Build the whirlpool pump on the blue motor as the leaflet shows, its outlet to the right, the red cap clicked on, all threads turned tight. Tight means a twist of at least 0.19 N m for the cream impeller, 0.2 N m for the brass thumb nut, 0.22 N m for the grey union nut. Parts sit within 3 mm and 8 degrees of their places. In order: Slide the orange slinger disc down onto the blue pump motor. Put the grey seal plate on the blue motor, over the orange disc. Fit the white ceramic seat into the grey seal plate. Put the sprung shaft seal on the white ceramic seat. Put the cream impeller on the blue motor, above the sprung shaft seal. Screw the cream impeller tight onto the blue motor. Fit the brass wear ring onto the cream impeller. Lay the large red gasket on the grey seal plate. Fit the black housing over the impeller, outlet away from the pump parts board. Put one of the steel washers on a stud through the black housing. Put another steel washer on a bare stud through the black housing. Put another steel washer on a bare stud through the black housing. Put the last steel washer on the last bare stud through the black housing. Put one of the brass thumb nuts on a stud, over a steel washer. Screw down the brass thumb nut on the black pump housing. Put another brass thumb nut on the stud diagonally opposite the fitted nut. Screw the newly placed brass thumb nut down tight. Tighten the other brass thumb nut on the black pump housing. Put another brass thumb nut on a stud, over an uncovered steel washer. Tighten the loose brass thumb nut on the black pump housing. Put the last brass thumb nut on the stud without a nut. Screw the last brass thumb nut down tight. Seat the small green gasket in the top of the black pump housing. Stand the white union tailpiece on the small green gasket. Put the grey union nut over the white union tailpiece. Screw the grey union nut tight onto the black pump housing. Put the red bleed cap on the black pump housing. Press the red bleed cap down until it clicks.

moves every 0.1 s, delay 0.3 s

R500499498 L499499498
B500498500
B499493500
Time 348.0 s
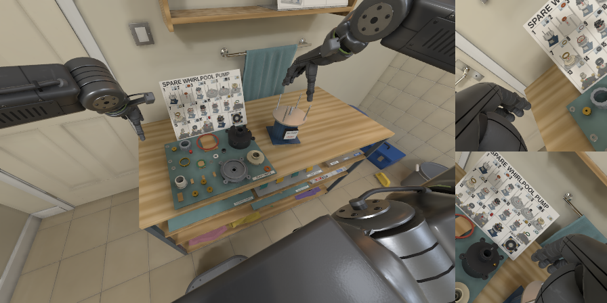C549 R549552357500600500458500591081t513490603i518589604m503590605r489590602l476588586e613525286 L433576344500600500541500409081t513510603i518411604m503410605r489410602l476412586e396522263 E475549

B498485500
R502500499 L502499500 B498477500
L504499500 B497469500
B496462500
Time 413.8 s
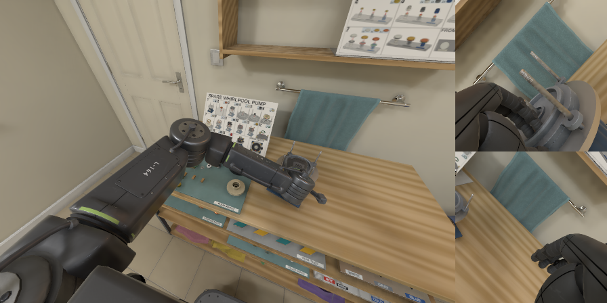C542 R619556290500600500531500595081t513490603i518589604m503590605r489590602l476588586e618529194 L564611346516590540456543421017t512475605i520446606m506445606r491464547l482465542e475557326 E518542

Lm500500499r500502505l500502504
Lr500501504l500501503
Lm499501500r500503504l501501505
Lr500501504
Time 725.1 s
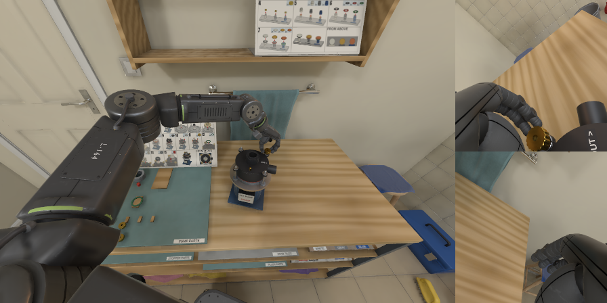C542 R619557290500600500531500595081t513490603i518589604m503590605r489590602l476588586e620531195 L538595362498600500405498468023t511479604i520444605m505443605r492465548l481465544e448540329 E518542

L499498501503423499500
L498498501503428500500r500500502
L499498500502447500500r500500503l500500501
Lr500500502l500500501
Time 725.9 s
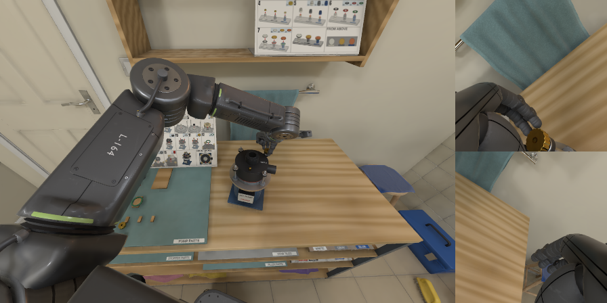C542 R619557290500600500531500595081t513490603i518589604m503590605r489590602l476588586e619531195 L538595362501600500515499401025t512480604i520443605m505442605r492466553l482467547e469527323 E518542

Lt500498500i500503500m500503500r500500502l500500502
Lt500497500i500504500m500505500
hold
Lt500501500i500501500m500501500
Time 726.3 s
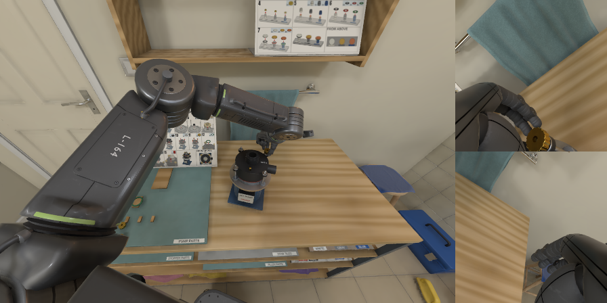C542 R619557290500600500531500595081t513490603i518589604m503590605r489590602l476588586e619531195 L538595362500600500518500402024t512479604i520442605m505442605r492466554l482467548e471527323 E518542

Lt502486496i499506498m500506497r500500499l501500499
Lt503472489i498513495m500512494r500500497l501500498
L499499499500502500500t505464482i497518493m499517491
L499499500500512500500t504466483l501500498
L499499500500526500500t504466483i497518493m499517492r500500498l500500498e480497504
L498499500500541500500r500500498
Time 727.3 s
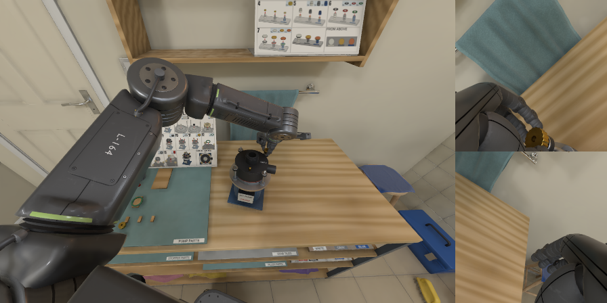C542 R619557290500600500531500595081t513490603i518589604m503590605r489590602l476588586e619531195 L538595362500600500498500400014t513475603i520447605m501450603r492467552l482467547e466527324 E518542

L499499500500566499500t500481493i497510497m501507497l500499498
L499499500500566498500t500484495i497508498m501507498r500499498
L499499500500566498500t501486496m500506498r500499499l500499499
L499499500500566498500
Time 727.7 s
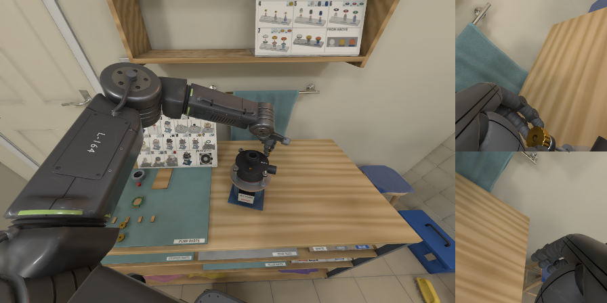C542 R619557290500600500531500595081t513490603i518589604m503590605r489590602l476588586e620531195 L538595362499600499438499422015t512475603i522447605m504448604r492467549l482466545e453530326 E518542

L499500500500567498500r500499499
L499500499499567498500t501486496e540536502
L499500499498563498500i498509497r500499499
L499500498498546497500t500484495i498510497r500499500
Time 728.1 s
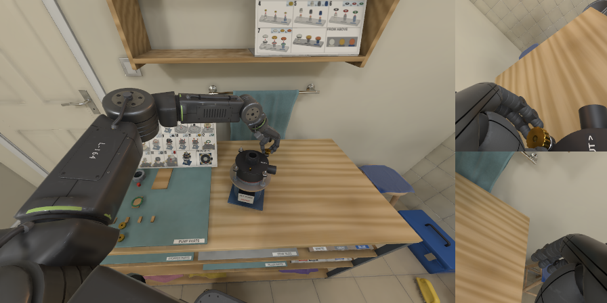C542 R619557290500600500531500595081t513490603i518589604m503590605r489590602l476588586e620531194 L538595362498600500402498479016t512475604i521446605m504447605r492466548l482465543e448543329 E518542

hold
hold
L498499498500504500500
hold
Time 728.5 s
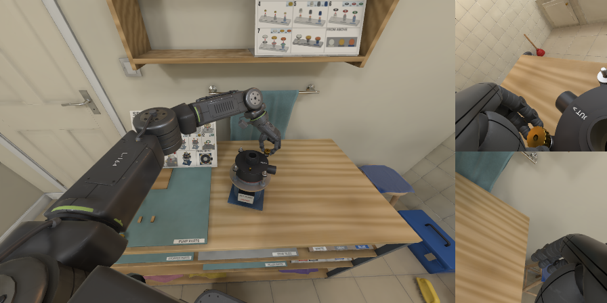C542 R619557290500600500531500595081t513490603i518589604m503590605r489590602l476588586e619531195 L538595362499600500410499543016t513475604i521446605m504448605r492465547l482465543e460552329 E518542

hold
hold
Lt500489497i498507498m501504499
Lt500497499i499502499m500501499
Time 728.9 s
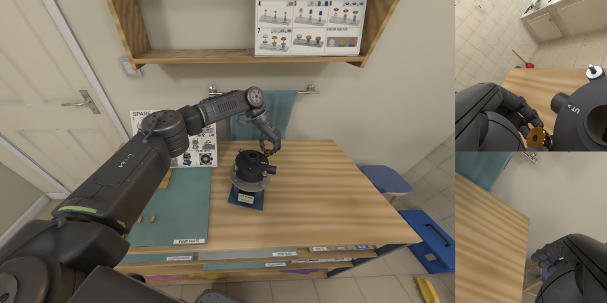C542 R619557290500600500531500595081t513490603i518589604m503590605r489590602l476588586e619531194 L538595362500600499415500552016t512475604i521446605m504447605r492464547l482465543e463553329 E518542

Lt500501500i500499500m500499500
Lt500501500i500498500m500499500
Lt500502500i500498500m500498500
Lt500502500i500497500m500497500
Lt500502500
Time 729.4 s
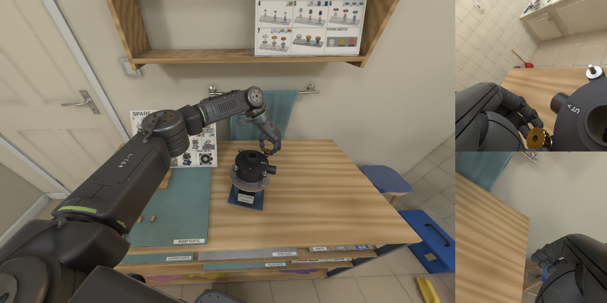C542 R619557290500600500531500595081t513490603i518589604m503590605r489590602l476588586e619531194 L538595362500600500415500552019t512477604i521445605m504446605r492464547l482465543e463553329 E518542

Lm500498500
L499500499500497500500r500500501l500500501
L499500500500485500500i499500500m501499500r500503503l501502502
L499500500501470500500r500501505l500502504e470492503
L498499500501452500500t501500500r500501503l500501503
L498499499501439499500r500500502l500500502e457469500
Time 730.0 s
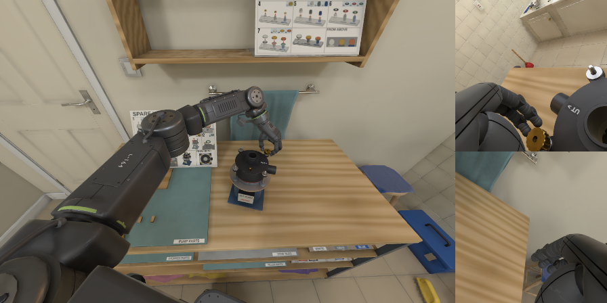C542 R619557290500600500531500595081t513490603i518589604m503590605r489590602l476588586e619531194 L538595362500600500414500551025t512479604i521442605m504443605r492465548l482465544e463553329 E518542

L498498498500432498500r500500502l500500501
L499498497500429498500l500500501
L499498497500429497500l500500501
L499498498500429498500r500500502l500500501e520447486
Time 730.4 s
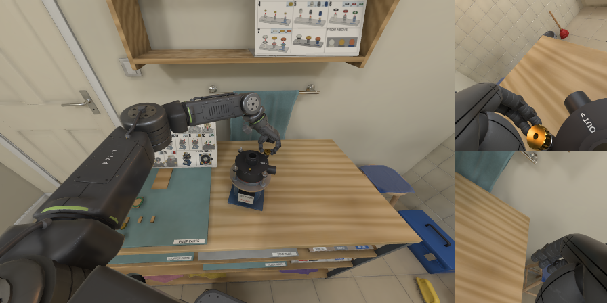C542 R619557290500600500531500595081t513490603i518589604m503590605r489590602l476588586e620531194 L538596362498600501400498504025t513479604i520442605m505442605r492466552l482467547e452549330 E518542

L499498499501428498500l500500501
L499498500502427499500l500500501
L499498501503425499500r500500501l501500502e549489491
L499498501503427500500e555496490
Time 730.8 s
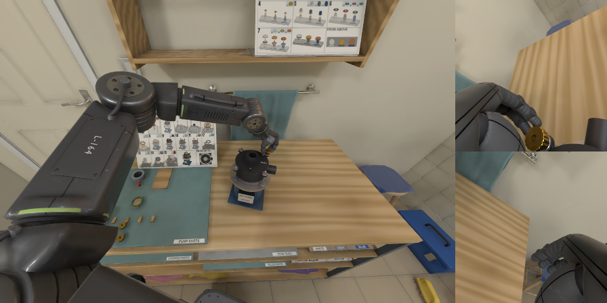C542 R619557290500600500531500595081t513490603i518589604m503590605r489590602l476588586e620531195 L538596361498600498424498435025t513479604i520442605m505442605r492466554l482467548e450533327 E518542

L499497500503444500500
L499498499
hold
hold
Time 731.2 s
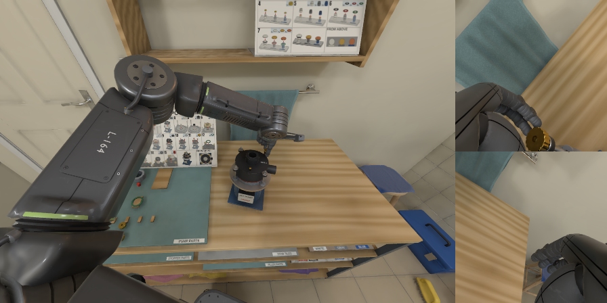C542 R619557290500600500531500595081t513490603i518589604m503590605r489590602l476588586e620531195 L538596362501600499491499400025t513480604i520442605m505442605r492466555l482467550e463526324 E518542

L498499499500498500500
hold
hold
Lt500498500i500503500m500501500
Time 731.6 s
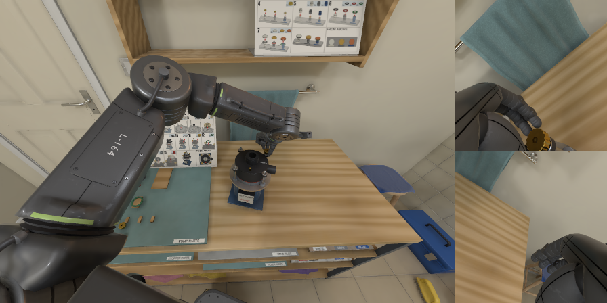C542 R619557290500600500531500595081t513490603i518589604m503590605r489590602l476588586e619531195 L538595362500600500511500401025t513480604i520442605m505442605r492466555l483467550e469526322 E518542

Lt500495500i500505500m500504500
Li500505500
Lt500501500m500504500
Lt501488496i499506498m500504498r500500499l500500499
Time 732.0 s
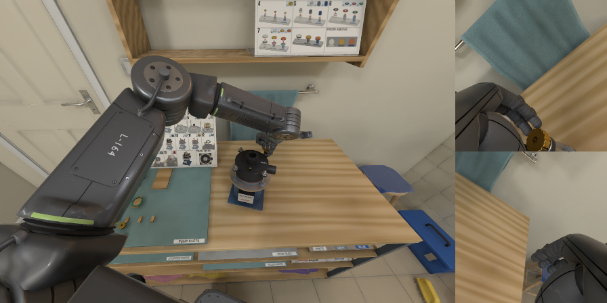C542 R619557290500600500531500595081t513490603i518589604m503590605r489590602l476588586e619531195 L538595362500600500512500401024t513479604i520443605m505443605r492466555l483467550e470526322 E518542

Lt503474490i498512495m500510495r500500498l500500498
L499500499500501500500t504464483i497517493m499514493
L498499499500510500500t504465483m499514493r500500497l500500498
L498499500500523500500t504465482i497518493m499516493l500500498
L498499500500542500500t504467483i498517493r500500498e463510511
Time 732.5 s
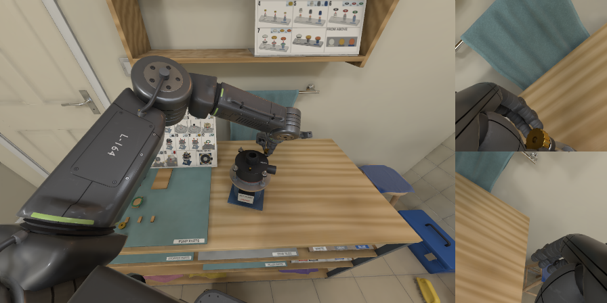C542 R619557290500600500531500595081t513490603i518589604m503590605r489590602l476588586e619531195 L538596362500600500512500401017t513476604i520448605m505446604r492466554l482467549e470526322 E518542

L497500500500557500500t502470486i498516494m501514494r500500498l501500498
L498500500500568500500t500473488i499514494m501511495r500500498
L498500500500574499500t499477491i498512496m501509496r500500498l500500498
L498499500500575499500t498480493i499510497m501507497r499500498l500500498
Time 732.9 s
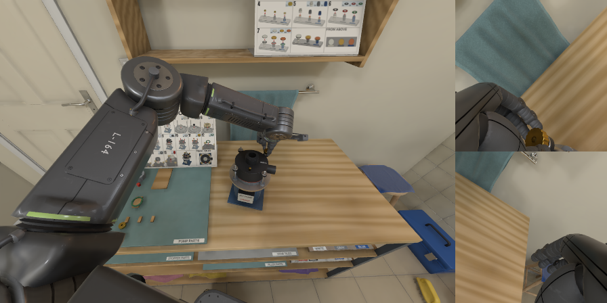C542 R619557290500600500531500595081t513490603i518589604m503590605r489590602l476588586e619531195 L538596362500600499486499401015t515475604i520448605m503447604r492466552l482467547e465526324 E518542

L498499501500575498500t498484495i499509498r499500498
L498499501501575498500t498485495i499509497m501507497r500499498l500499499
L498500501500575497500t498486495r500499499l500499499
L498500501499576497500i498507498m500506498r500499499e531541504
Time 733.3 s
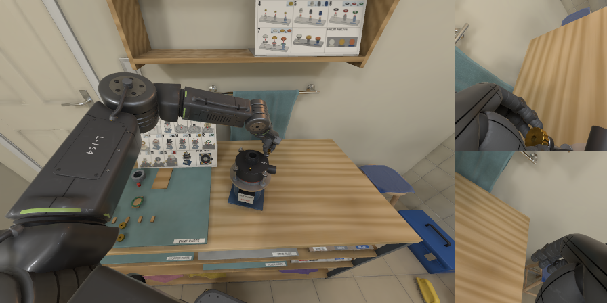C542 R619557290500600500531500595081t513490603i518589604m503590605r489590602l476588586e620531195 L538596361498600499422497438016t514475604i520447605m505446604r492467549l482467545e451533327 E518542

L498500500499576497500t499483495i498508498m499507498r500499499l500499499
L499499500499560496500t500478492i498512496m499510496
L499499499499538496500t500475490i497515495m499513495r500499499
Lt500477491i498514495m500512495r499499500
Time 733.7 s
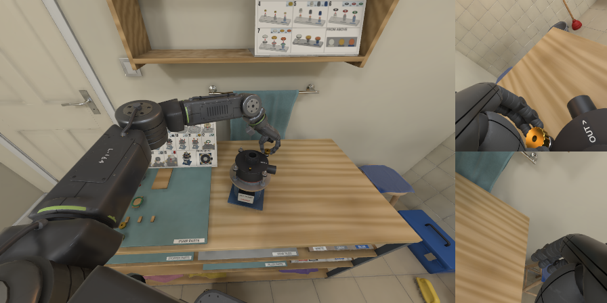C542 R619557290500600500531500595081t513490603i518589604m503590605r489590602l476588586e620531195 L538596362497600500401497511017t513475604i520447605m506445604r492466548l482466543e450547330 E518542

Lt499478491i498513495
Lt499479492i498512496m500510496
L499499499500501500500t499481493i497510496m500509496
Lt499482494i497509497m500508497
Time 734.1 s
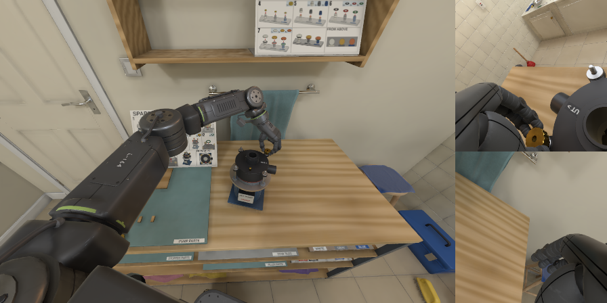C542 R619557290500600500531500595081t513490603i518589604m503590605r489590602l476588586e620531195 L538595362500600500414500551016t514475604i521447605m505446605r492465547l482465543e462552329 E518542

Lt499483494i498509497
Lt499486496i499508498m499507498
Lt500494498i500503499m500503499
Lt500501500i500499500m500499500
hold
Lt500501500i499498500m500498500
Lt500502500i500498500m500498500
Li500498500m500498500
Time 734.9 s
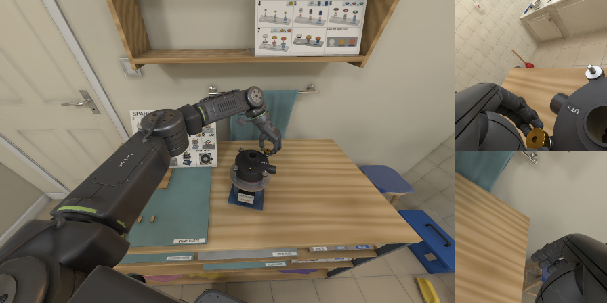C542 R619557290500600500531500595081t513490603i518589604m503590605r489590602l476588586e620531195 L538595362500600500415500552020t514477604i520446605m506444605r491464547l482465543e462552329 E518542

Lt499502500i500498500m500499500
L499500499500499500500i500498500r500500501l500500501
L499500500500489500500l500501503
L498500500500475501500r500501505e477494503
L498499500500457501500r500501503l501502504
L498499499501442500500l500500503e456471500
L499499498501433499500m500499500r500502503
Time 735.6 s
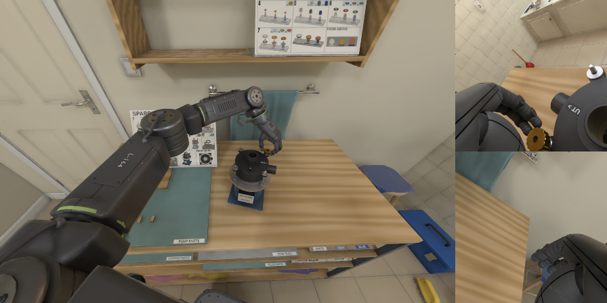C542 R619557290500600500531500595081t513490603i518589604m503590605r489590602l476588586e619531194 L538595362500600500414500550025t513480604i520442605m506442605r491464548l482465544e462552329 E518542

L499498497501429498500l500500501
L500498497500428497500l500500501
L500498498500429497500r500500502e518442485
L499499499500428498500l501500501
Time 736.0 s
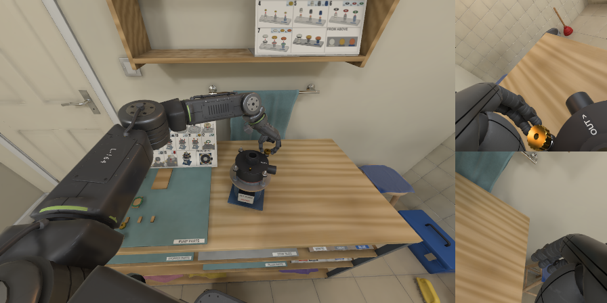C542 R619557290500600500531500595081t513490603i518589604m503590605r489590602l476588586e620531194 L538596362497600501400497500025t513480604i520442605m506442605r491466552l481466548e451545329 E518542

L499498500501427499500
L499498501502425499500r500499501e547489491
L499497501503424500500l500500501
L499498500503423501500e559507489
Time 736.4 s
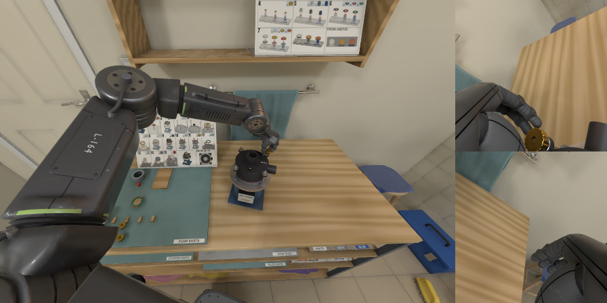C542 R619557290500600500531500595081t513490603i518589604m503590605r489590602l476588586e620531195 L538596361499600498427498432026t513480604i520442605m506442605r491467555l481466549e452529326 E518542

L498498500502424501500l500501501e569503481
L499498498502438501500t500499500
L500498497502459501500e542501484
hold
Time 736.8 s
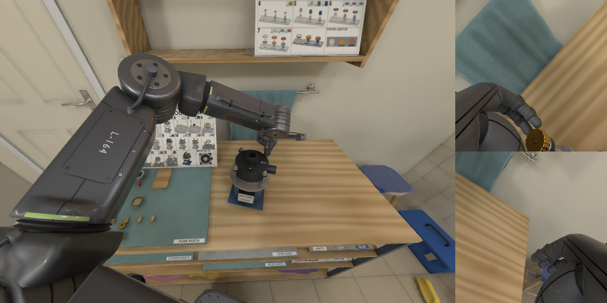C542 R619557290500600500531500595081t513490603i518589604m503590605r489590602l476588586e620531195 L538596362501600498498498400026t512481604i520442605m506442605r491466556l482467550e467526323 E518542

hold
hold
hold
Li500501500
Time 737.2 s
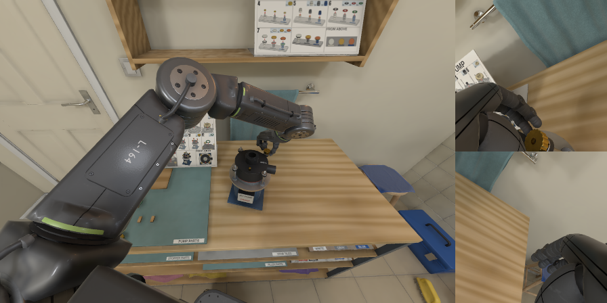C542 R619557290500600500531500595081t513490603i518589604m503590605r489590602l476588586e619531195 L538596362501600500549500413026t512480604i520442605m506441605r491466556l482467550e480526318 E518542

Lt500495500i500505500m500505500
hold
Lt500495500
Lt501492498i499504499m500503499l500500499
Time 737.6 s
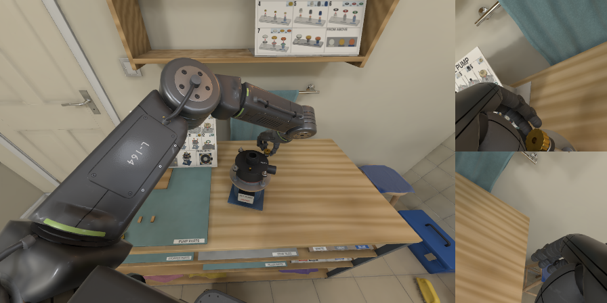C542 R619557290500600500531500595081t513490603i518589604m503590605r489590602l476588586e620531195 L538596362500600500551500414026t512480604i520442605m506441605r491466556l482467550e482526318 E518542

Lt502478492i498510496m499510496r500500498l501500498
Lt504467484i497516493m499515492
L498499500500507500500t504471487i498514495m499514494r500500497l501500498
L498499500500519500500t503475490i498513496m500513495l501500498
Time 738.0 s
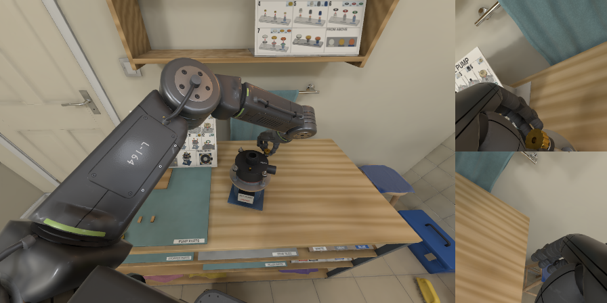C542 R619557290500600500531500595081t513490603i518589604m503590605r489590602l476588586e619531195 L538596362500600500551500414019t512477605i520446606m506444605r491466556l482467550e482526318 E518542

L497499501499536500500r500500498
L498500500499553500500t502474489r500500498l500500498e453497515
L498500500499566500500t502476490i498512496m500511495r500500498l500500498e437510522
L498499500500573499500t501480493i499509497m499509496r500500498
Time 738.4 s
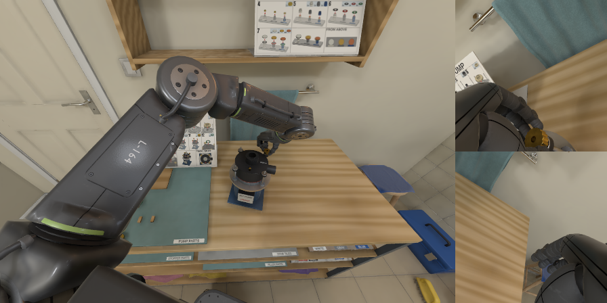C542 R619557290500600500531500595081t513490603i518589604m503590605r489590602l476588586e619531195 L538596362500600500542500409016t513475604i520447605m505446605r492466553l483467547e480525318 E518542

L498499500500576499500t500483494i499507497m499507497r500500498l500499498
L498499500500577499500t498485495i499506498m500506498r500500498
L498499500501577499500t497487496i499505498m500505498r500499498
L498499500501576498500t497484495i499507498m500506498l500499499
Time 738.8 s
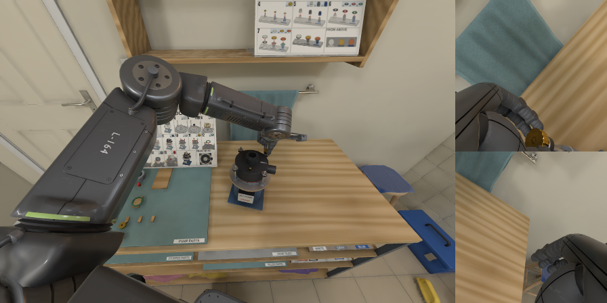C542 R619557290500600500531500595081t513490603i518589604m503590605r489590602l476588586e620531195 L538596362499600498478498403016t515476604i520448605m505446605r492467551l482467545e465526324 E518542

L498499501501575497500t498480493i498509497m500509496r500499499
L498499502500575497500t499477492i498510497m500511496r500499499l500499499
L498499502499577497500t500476491i498510497e525547506
L498499502499578497500r500499499
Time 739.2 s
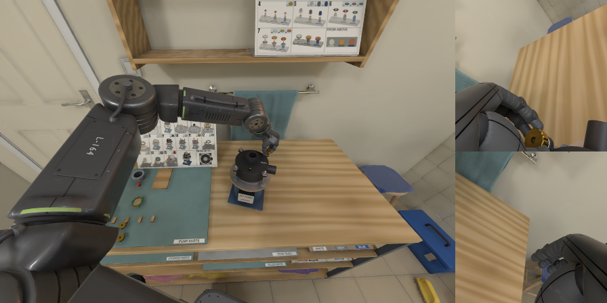C542 R619557290500600500531500595081t513490603i518589604m503590605r489590602l476588586e620531195 L538596361497600499414497449017t514476604i520448605m505445605r492466549l482466544e450534328 E518542

L499499500499566496500t498478491i498511496
L500499500499545496500t496481493m500510496r500499499
Lt495483494i498510497
Lt495484494i498509497m500508497
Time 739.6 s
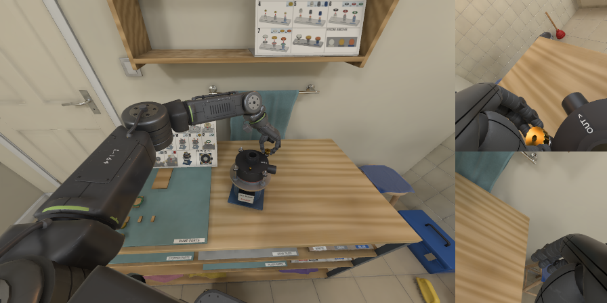C542 R619557290500600500531500595081t513490603i518589604m503590605r489590602l476588586e620531195 L538595362497600501403497525016t515474604i521447605m505445605r492465548l482465543e453548330 E518542

Lt495485494
Lt495486495i498508497m500507497
Li498508498
L499500500t495484495m500508497
